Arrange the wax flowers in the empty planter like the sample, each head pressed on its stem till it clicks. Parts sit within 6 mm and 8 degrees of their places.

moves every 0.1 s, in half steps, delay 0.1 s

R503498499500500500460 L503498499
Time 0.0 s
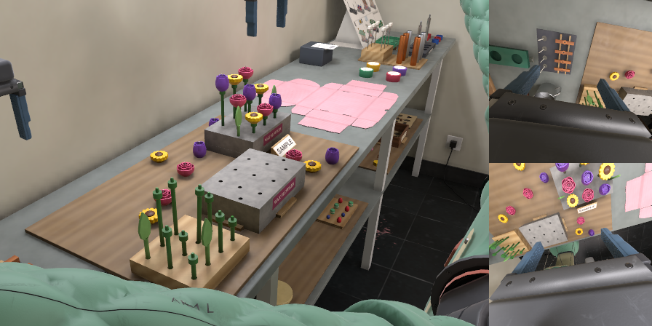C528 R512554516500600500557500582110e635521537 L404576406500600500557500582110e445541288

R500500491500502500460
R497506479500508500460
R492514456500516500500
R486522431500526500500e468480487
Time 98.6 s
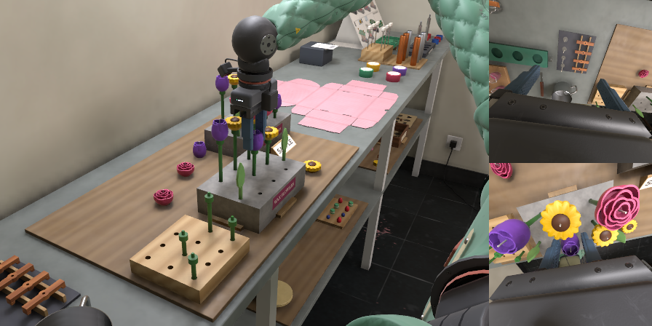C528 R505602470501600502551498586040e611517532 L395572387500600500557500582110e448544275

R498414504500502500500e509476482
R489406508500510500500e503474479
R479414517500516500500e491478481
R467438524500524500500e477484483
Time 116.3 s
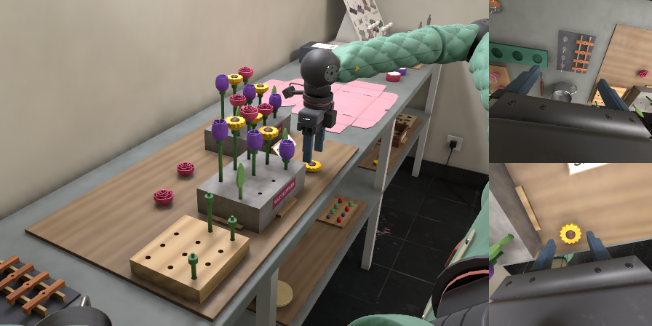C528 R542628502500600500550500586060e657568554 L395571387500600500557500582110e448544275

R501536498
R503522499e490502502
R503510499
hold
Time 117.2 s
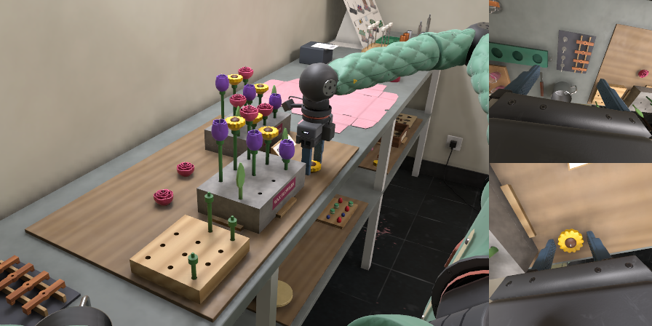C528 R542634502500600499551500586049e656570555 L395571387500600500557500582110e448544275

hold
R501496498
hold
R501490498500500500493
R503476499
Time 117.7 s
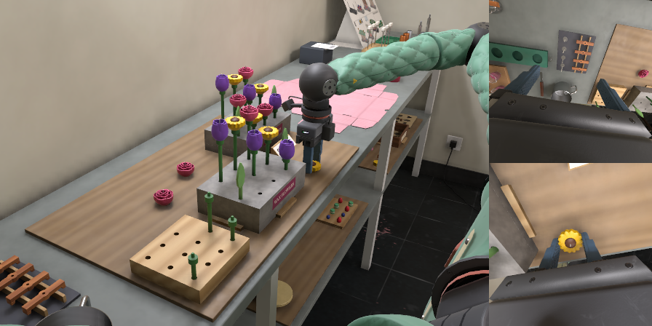C528 R542634502500600499551500586041e656570555 L395571387500600500557500582110e448544275

R503450499
R501422498
R499404493e489466495
R499396484e484454492
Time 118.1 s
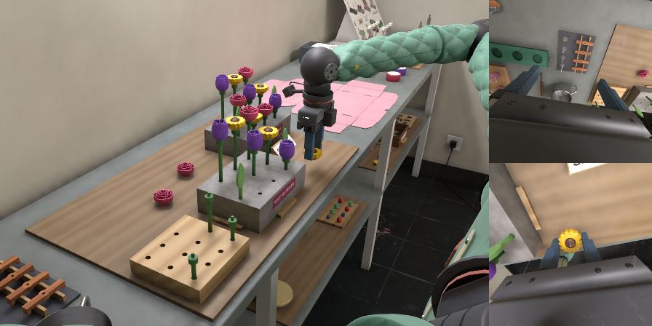C528 R542623502500600499551501586040e657568554 L395571387500600500557500582110e448544275

R494402466e470448493
R487414443e451444492
R479432422e433442493
R472448409e421438489
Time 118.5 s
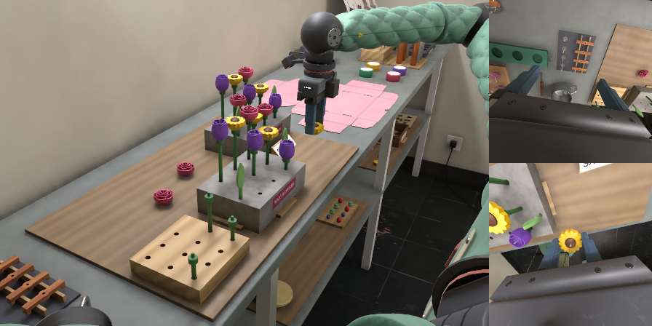C528 R540604493500600500551500586040e653557552 L395571387500600500557500582110e448544275

R466462402e409436486
R462472398e400436482
R459484399e395444479
R455490399e388448474
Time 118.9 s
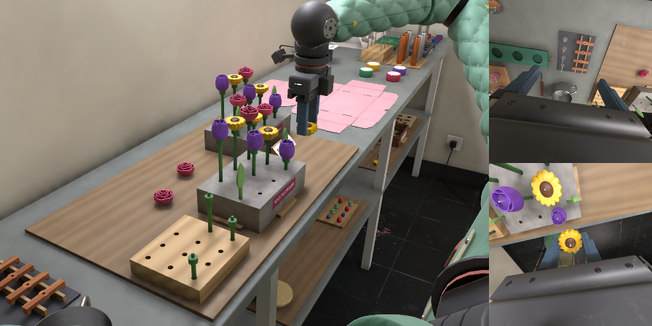C528 R532597473501600500551500586040e636543549 L395571387500600500557500582110e448544275

R450494404e384452470
R446498404499500502500e382456464
R442502407e380462459
R440504412e382470455
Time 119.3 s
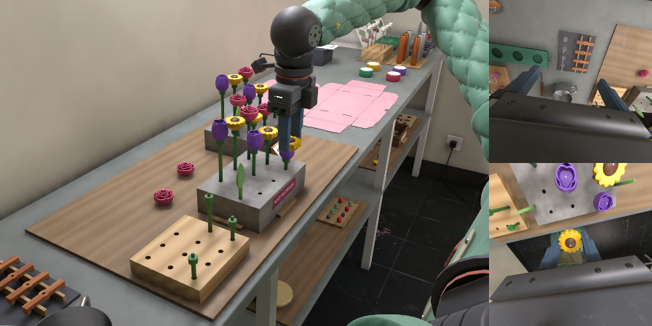C528 R522596453501600500551500586040e613532542 L395572387500600500557500582110e448544275

R434506414e379474452
R435510418e384482450
R434512425e390488448
R437512433e400496450
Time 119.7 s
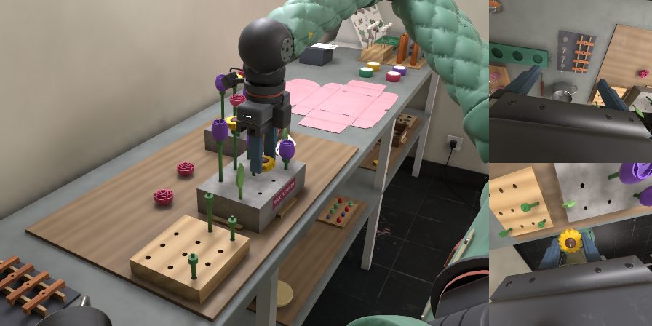C528 R507598434501600500551500586040e590524531 L395572387500600500557500582110e448544275

R448508447501498503500e418500457
R461504460e438502468
R476502476e457504478
R488500488
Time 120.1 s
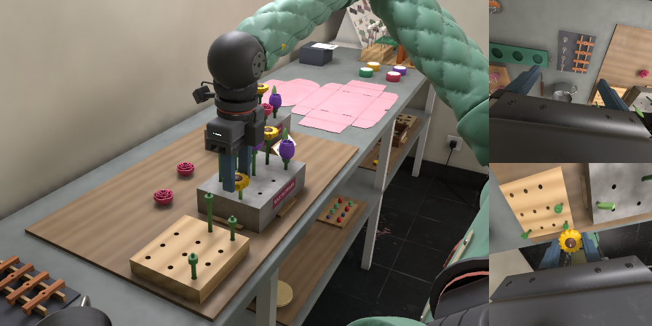C528 R496600423500600501550500587040e573522521 L395571387500600500557500582110e448544275

R495500496
hold
hold
hold
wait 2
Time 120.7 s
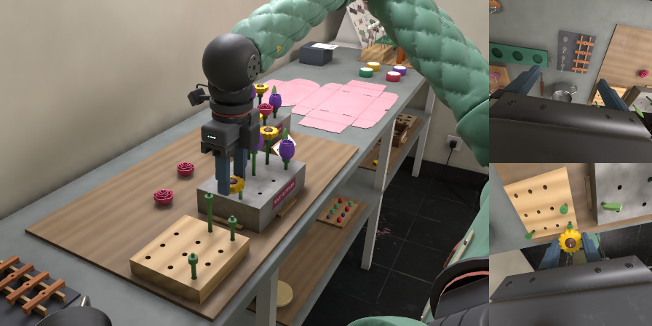C528 R495601423500600500550500587040e572522520 L395571387500600500557500582110e448544275

R505496503
hold
hold
hold
R503510499
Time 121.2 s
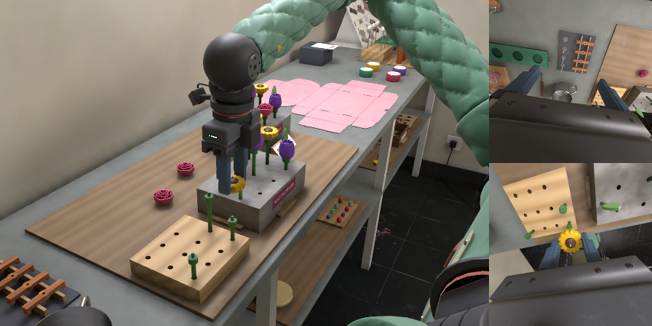C528 R496601423500600500550500587040e572522521 L395571387500600500557500582110e448544275

R502526496499502497500
R503542495
R502548496e473524501
R503544499e478520501
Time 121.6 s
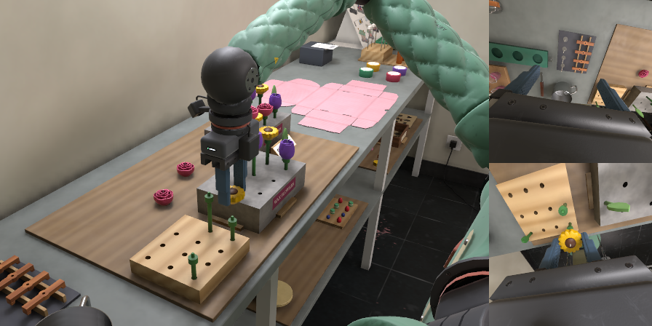C528 R496607422501600500551499586040e570525521 L395572387500600500557500582110e448544275

R504530500
R504520500
R503516499
R503514499
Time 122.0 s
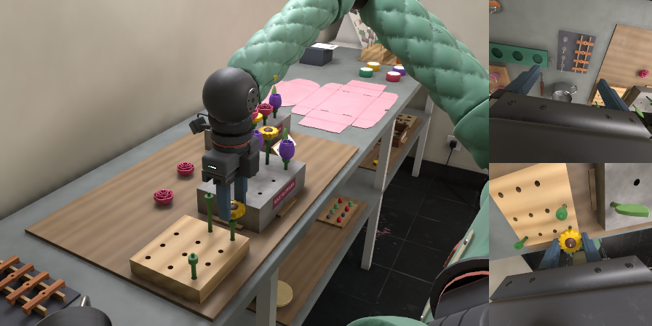C528 R496614422501600500551500586040e567527521 L395571387500600500557500582110e448544275

R504514500
R504512500
R504514502
R504514502
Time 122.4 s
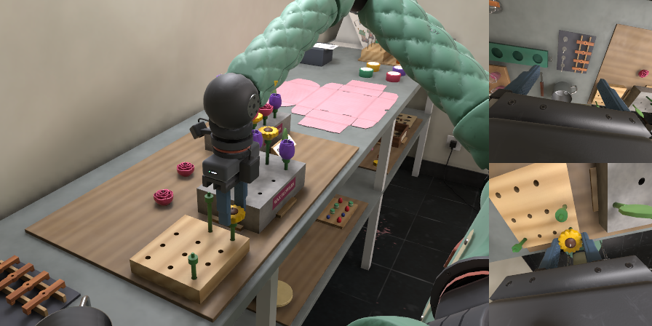C528 R496616422500600500551500586041e566528521 L395571387500600500557500582110e448544275

hold
hold
R504500500
R504482500e499498497
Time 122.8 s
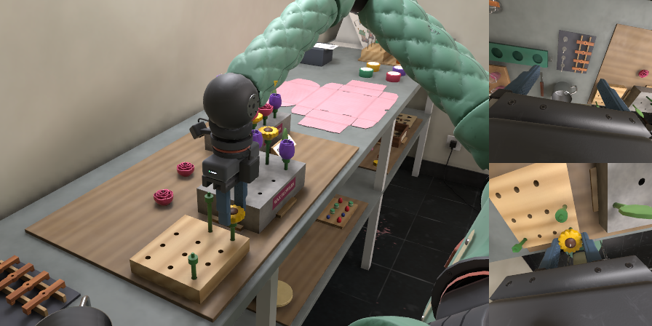C528 R496616422500600500551500586041e566528521 L395572387500600500557500582110e448544276

R505450503e511486496
R506420505e522476499
R514414522e537480511
R524426542e551492524
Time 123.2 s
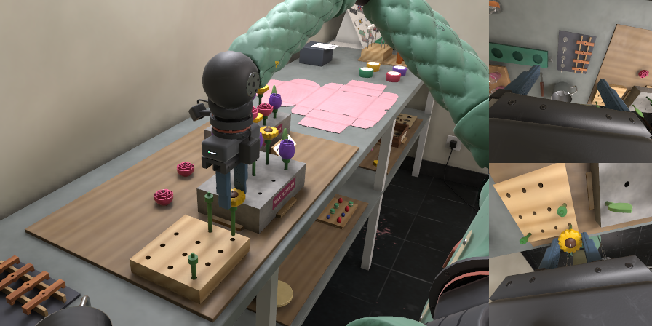C528 R496605423501600500551500586041e570525521 L395571387500600500557500582110e448544275

R534444569e567506540
R541458586e580516551
R544474589e580522551
R541486581e569528546
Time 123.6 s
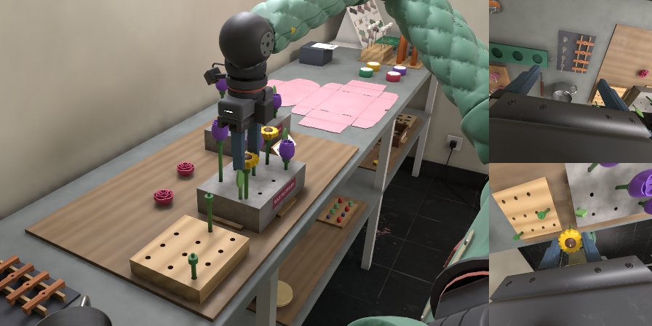C528 R503595437500600499551500586041e585524529 L395571387500600500557500582110e448544276

R532494564e552526535
R525498545e535522525
R515500525
R507498512
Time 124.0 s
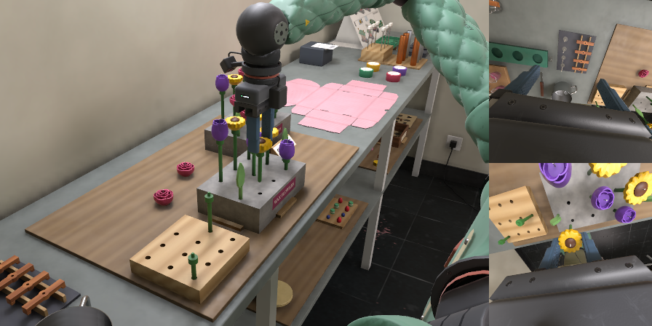C528 R509594449501600500551500586041e598528536 L395571387500600500557500582110e448544275

hold
hold
hold
R502510501
R502522501499498502500
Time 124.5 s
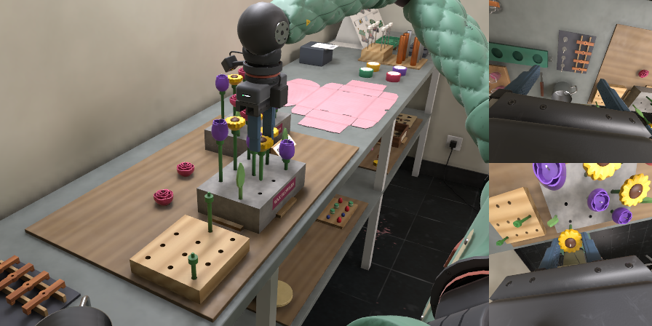C528 R509594450501600500551500586041e600528537 L395572387500600500557500582110e448544275

R502530501
R502530501
R504524502e488512503
R504520500
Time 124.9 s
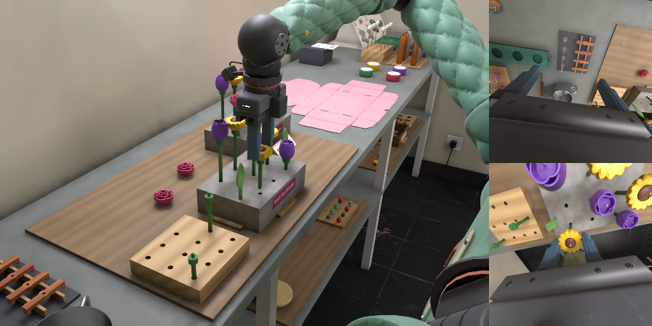C528 R508601451500600500550500587041e598532538 L395572387500600500557500582110e448544275

R504518500
R503524499
R502532501
R504538502e484518506
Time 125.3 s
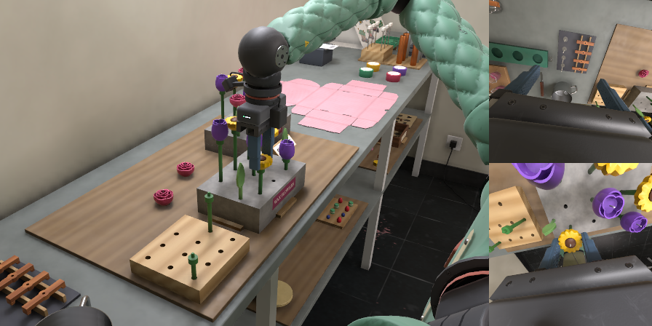C528 R509605450500600500550500587041e597533539 L395571387500600500557500582110e448544275

R504532502
R503520499
R504510500
hold
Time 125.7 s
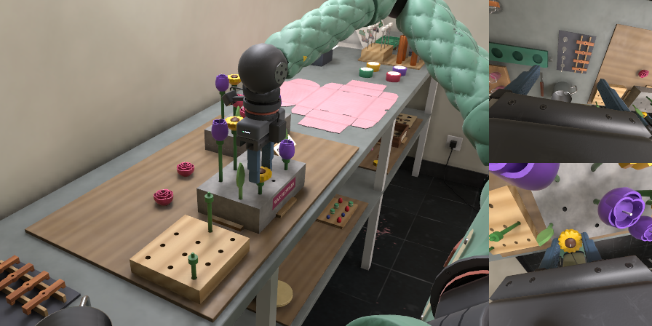C528 R509612451500600500550500587041e596535540 L395572387500600500557500582110e448544275

hold
R502500501
R502500501500500500510
R502500501500500500508
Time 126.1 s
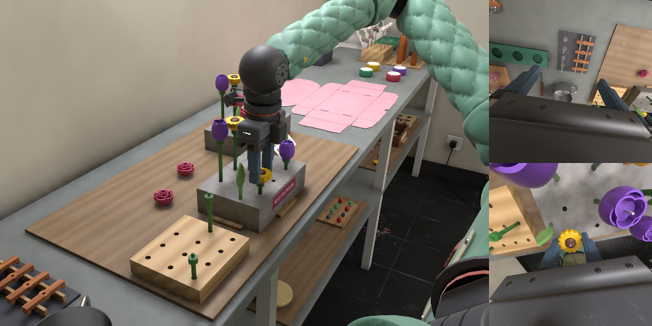C528 R509612451500600500550500587041e596536540 L395571387500600500557500582110e448544275

hold
hold
hold
hold
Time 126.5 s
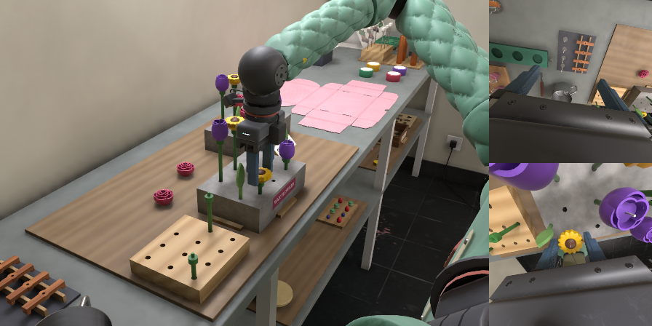C528 R509612451500600500550500587049e596536540 L395572387500600500557500582110e448544275

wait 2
R504484500
R504466500500500500509
R503438499e507480490
R499420497e507472486
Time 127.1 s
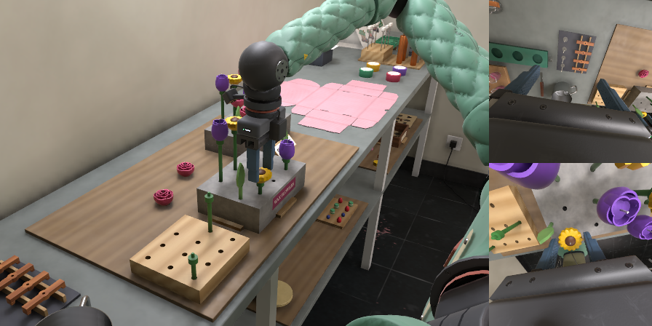C528 R509609451500600500550500587049e596535540 L395572387500600500557500582110e448544275

R486420487e491472482
R471434477e467474476
R449460467e439480469
R428482460e418488463
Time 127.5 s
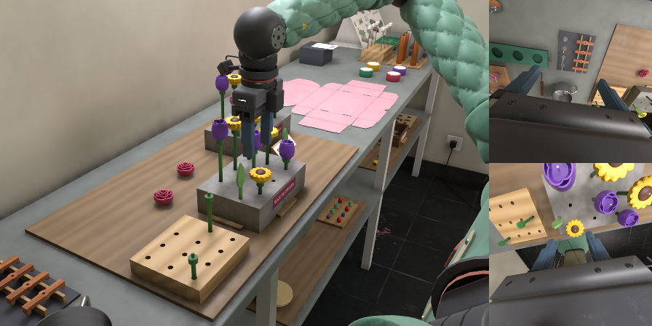C528 R506594448500600500550500587058e596528535 L395571387500600500557500582110e448544275

R413508464e403502461
R405528471e401514462
R408544490e411528473
R411554507e418538481
